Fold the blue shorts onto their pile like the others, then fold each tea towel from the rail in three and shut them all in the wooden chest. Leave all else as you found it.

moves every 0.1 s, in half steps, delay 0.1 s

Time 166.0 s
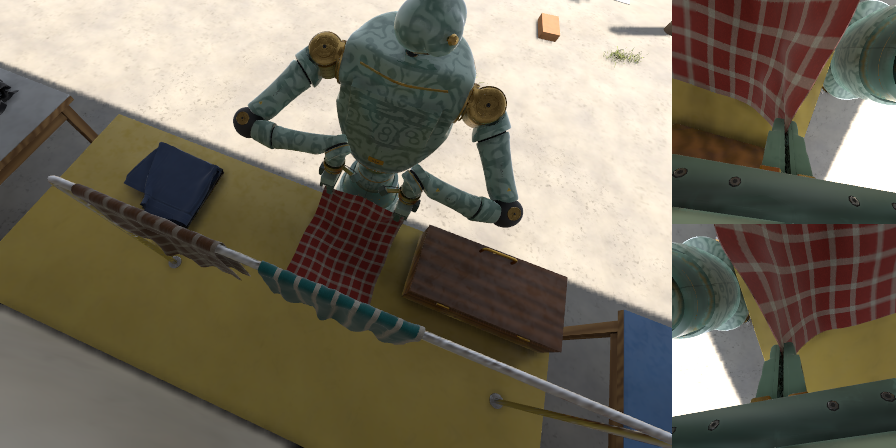C566 R510742387496599488463487408002e445690417 L570742363496599488537512592002e642698350

R474496466509500496500 L482496464510500498500
R472496462509500496500 L480496459510500498500e482498495
R474496457510500498500 L480496454509500496500e479498492
R476498456510500498500 L478496455509500496500e476496491
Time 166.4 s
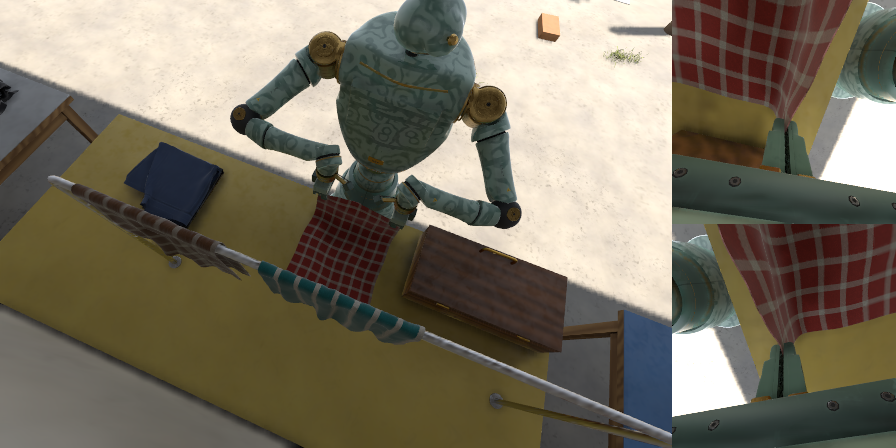C566 R505741380498600494463494407002e443688418 L567741356498600495537506593002e639696349

R478498455507500497500 L479498452507500497500
R478500455505500498500e508504492 L480502454507500497500
R478508455505500498500 L480508454505500498500
R480514454507500497500 L480514454505500498500
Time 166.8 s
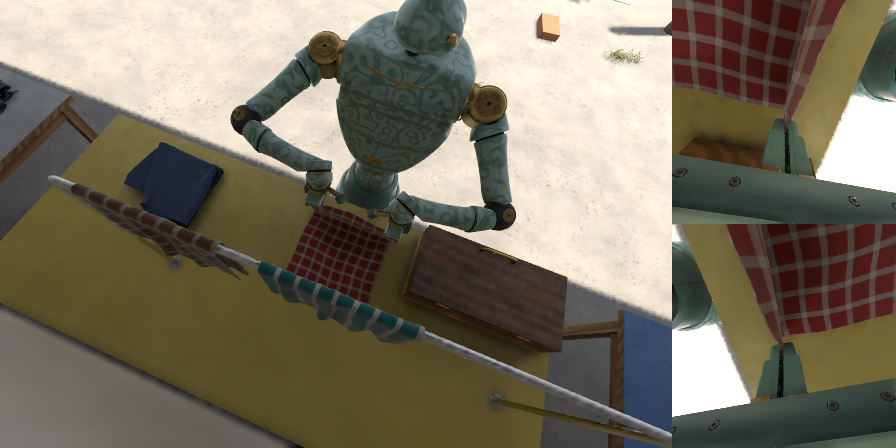C566 R500741371500600501463501407002e444687416 L562741346501600501537498593002e634695347

R482520453505500498500 L480520454505500498500
R482522455505500498500 L481522456505500498500
R482526460505500498500 L482524460505500498500
R484526463505500498500 L486526463505500498500
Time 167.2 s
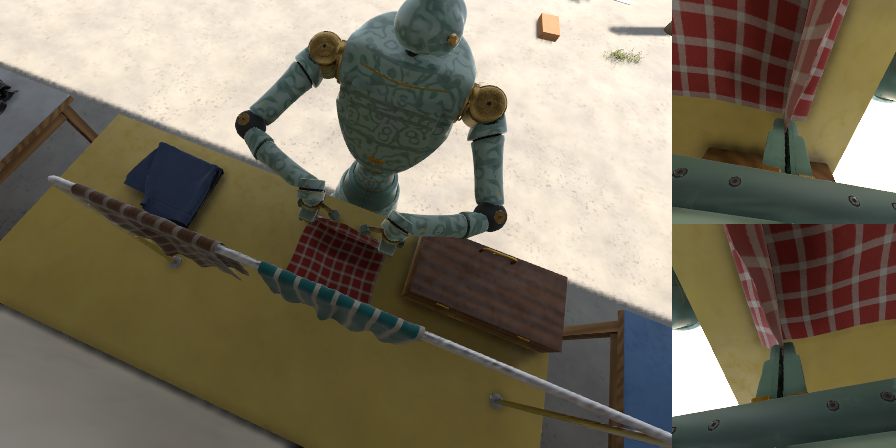C566 R496744362502600505463506407002e448689413 L558745337503600506537494593002e627697346

R485530467505500498500 L488532468505500498500
R488534468505500498500 L487534471506500499500
R488538473505500498500 L488538473504500500500
R490542474504500498500 L489542474504500498500
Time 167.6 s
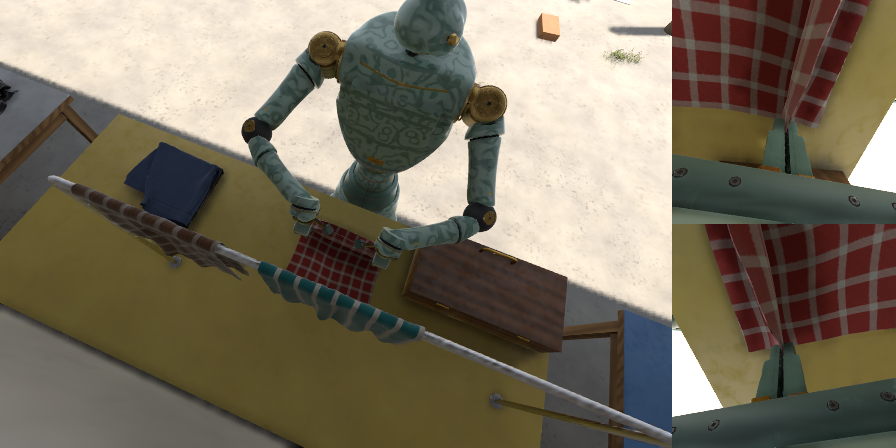C566 R492751354505599511463512408002e453692409 L555752329505599511537488592002e621699347

R492542477504500498500 L491542480505500496500e466522513
R492538482504500498500 L493538484e468518512
R495530489 L495530489502500499500
R497520493502500499500 L497520493502500499500
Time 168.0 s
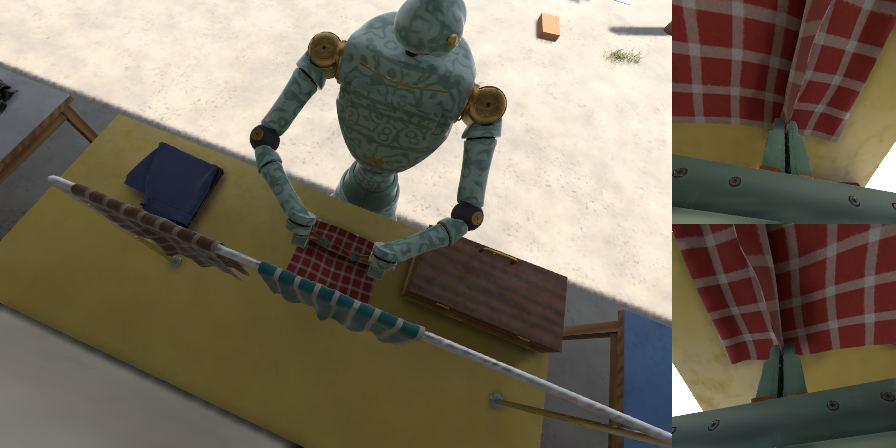C566 R490759349506599515464516408002e458696406 L553759324506599515537484592002e613703349

L499510498
R499502498
L500500500
hold
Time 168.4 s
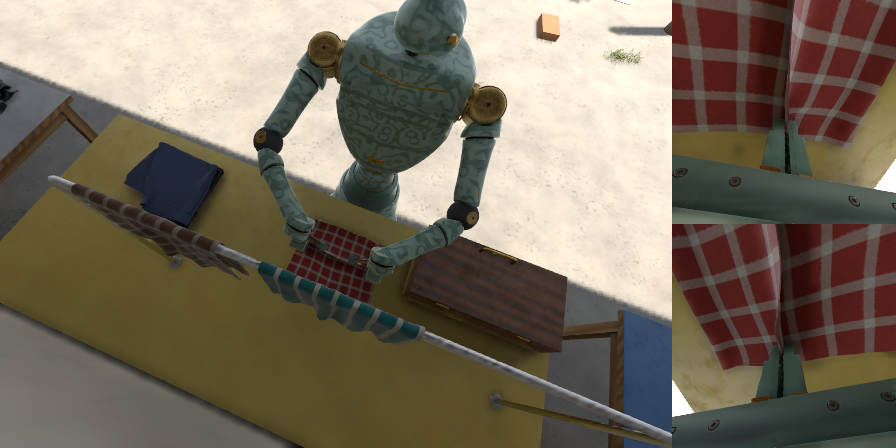C566 R490763348507598516464518408002e460697405 L552763323507598516537482591002e611703350

hold
R501500502
hold
R500500500 L500498500
R496502495 L498500495
R494504492 L496504491
hold
